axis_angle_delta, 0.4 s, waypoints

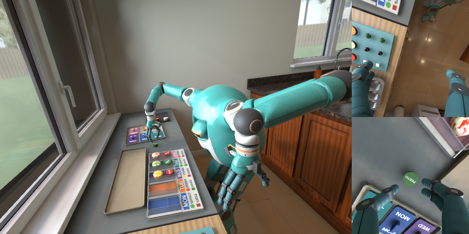R 365 -293 61, 2 2 -100, 85 53 3, 47, tips 0 -33 146, 12 32 147, -12 31 147. L 252 483 192, -1 2 -100, -100 -5 1, 126, tips 0 83 141, 12 -82 142, -12 -82 142. Base. Camera 558 800 604, -30 -89 -34, -93 35 -9

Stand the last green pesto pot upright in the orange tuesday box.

right position: 0.0 0.1 -3.3; rotation: -0.53 -0.57 -0.63 0.5; thumb: 0.0 0.0 0.0; index: 0.0 0.0 0.0; middle: 0.0 0.0 0.0
left position: 0.0 0.0 0.0; thumb: 0.0 0.0 0.1; index: 0.0 -0.1 0.0; middle: 0.0 -0.1 0.0
